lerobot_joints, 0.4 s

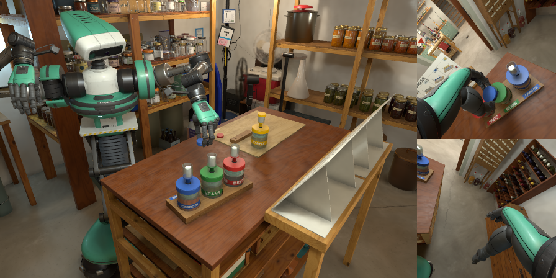R joints 98 64 -47 128 -94 109 -122, 376 -211 356, 0 0 -100, 100 0 0, 96, tips 15 -12 123, 21 106 124, 4 106 125, -13 107 122, -28 104 102. L joints -49 123 60 90 84 -64 46, 593 335 236, -2 -1 -100, -97 -22 2, 34, tips 15 -21 124, 24 -70 125, 7 -70 125, -10 -42 56, -22 -42 51. Torso joints 286. Base. Camera 1440 76 686, -85 28 -45, 31 95 0
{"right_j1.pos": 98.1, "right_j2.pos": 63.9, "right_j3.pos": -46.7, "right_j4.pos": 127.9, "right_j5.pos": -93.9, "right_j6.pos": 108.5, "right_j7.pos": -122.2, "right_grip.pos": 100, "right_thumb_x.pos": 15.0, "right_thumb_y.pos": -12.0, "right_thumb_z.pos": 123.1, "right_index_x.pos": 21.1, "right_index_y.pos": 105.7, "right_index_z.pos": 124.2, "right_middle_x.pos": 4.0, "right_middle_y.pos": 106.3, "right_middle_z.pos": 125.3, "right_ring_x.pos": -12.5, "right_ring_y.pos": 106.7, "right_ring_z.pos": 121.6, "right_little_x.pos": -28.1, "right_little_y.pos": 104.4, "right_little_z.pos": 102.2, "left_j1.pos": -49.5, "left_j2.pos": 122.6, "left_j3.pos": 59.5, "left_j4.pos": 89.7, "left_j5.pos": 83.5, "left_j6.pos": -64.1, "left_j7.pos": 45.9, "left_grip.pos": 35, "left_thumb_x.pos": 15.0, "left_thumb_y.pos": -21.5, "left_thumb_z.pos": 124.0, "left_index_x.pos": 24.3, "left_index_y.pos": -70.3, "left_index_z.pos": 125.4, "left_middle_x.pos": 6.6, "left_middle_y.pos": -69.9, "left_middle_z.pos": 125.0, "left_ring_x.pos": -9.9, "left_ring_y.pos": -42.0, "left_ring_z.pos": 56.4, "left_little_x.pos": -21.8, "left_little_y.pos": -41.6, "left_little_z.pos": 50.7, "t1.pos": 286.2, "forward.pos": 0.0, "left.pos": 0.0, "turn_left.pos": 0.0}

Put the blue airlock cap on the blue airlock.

{"right_j1.pos": 98.2, "right_j2.pos": 63.8, "right_j3.pos": -46.6, "right_j4.pos": 127.8, "right_j5.pos": -93.8, "right_j6.pos": 108.6, "right_j7.pos": -122.1, "right_grip.pos": 100, "right_thumb_x.pos": 14.9, "right_thumb_y.pos": -12.0, "right_thumb_z.pos": 123.1, "right_index_x.pos": 21.1, "right_index_y.pos": 105.6, "right_index_z.pos": 124.2, "right_middle_x.pos": 3.9, "right_middle_y.pos": 106.3, "right_middle_z.pos": 125.3, "right_ring_x.pos": -12.6, "right_ring_y.pos": 106.7, "right_ring_z.pos": 121.6, "right_little_x.pos": -28.2, "right_little_y.pos": 104.3, "right_little_z.pos": 102.2, "left_j1.pos": -57.8, "left_j2.pos": 136.5, "left_j3.pos": 62.7, "left_j4.pos": 70.8, "left_j5.pos": 101.0, "left_j6.pos": -54.1, "left_j7.pos": 17.8, "left_grip.pos": 20, "left_thumb_x.pos": 16.9, "left_thumb_y.pos": -40.6, "left_thumb_z.pos": 119.2, "left_index_x.pos": 22.8, "left_index_y.pos": -58.6, "left_index_z.pos": 122.6, "left_middle_x.pos": 6.3, "left_middle_y.pos": -60.4, "left_middle_z.pos": 122.1, "left_ring_x.pos": -10.0, "left_ring_y.pos": -41.8, "left_ring_z.pos": 56.5, "left_little_x.pos": -21.3, "left_little_y.pos": -41.1, "left_little_z.pos": 51.1, "t1.pos": 286.0, "forward.pos": 0.1, "left.pos": 0.0, "turn_left.pos": 0.0}
